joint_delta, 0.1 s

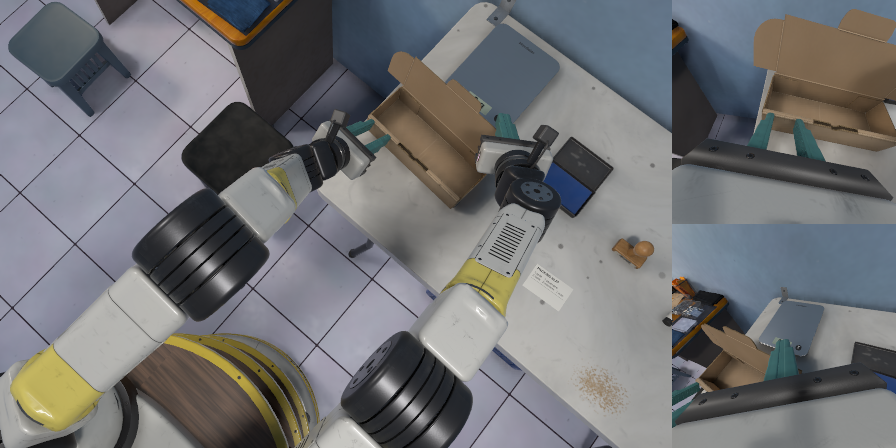R joints -1 61 -5 62 69 26 87, 935 -54 157, 68 44 -59, 55 -84 0, 0. L joints -22 58 -31 102 157 29 33, 802 129 57, 77 -6 -64, -8 -100 0, 35. Camera 442 -89 1012, 17 16 -97, 66 -75 -1

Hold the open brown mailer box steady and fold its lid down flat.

R525456554591543458412500 L503502503496496494502500
